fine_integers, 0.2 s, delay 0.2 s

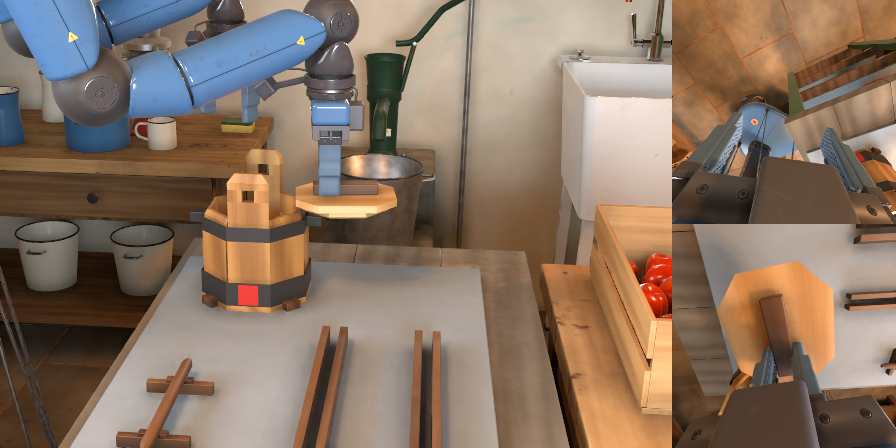R 518 -256 187, -1 -1 -100, -45 -89 1, 21. L 545 157 202, 0 0 -100, 34 -94 0, 94. Base. Camera -122 -1425 603, 46 82 -34, 88 -48 1
51782,-25637,18740,30469,-7200,-69,2117,54536,15720,20214,-30923,-5455,75,9400,0,0,0

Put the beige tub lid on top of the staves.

50800,-22269,18668,30011,-9283,30,0,54476,15724,20251,-30930,-5456,66,9400,0,-1,-1
